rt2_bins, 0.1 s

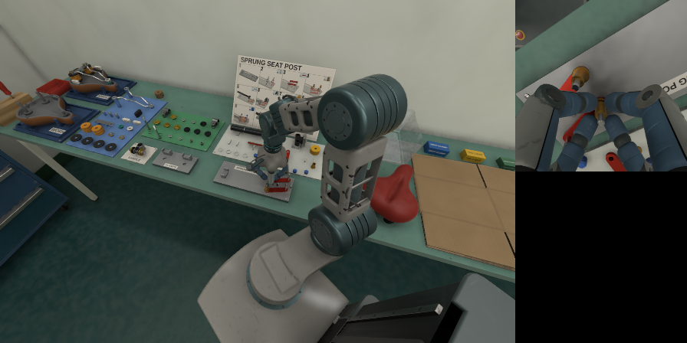R 325 -224 826, 0 0 -100, 73 -68 0, 19, tips 0 -19 157, 19 0 157, 0 19 157, -19 0 157. Camera -3 115 1465, 47 -39 -79, -64 -77 0

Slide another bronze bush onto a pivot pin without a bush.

0 129 127 137 128 128 124 223 128 127 129 128 128 128 128 128 128 127 128 129
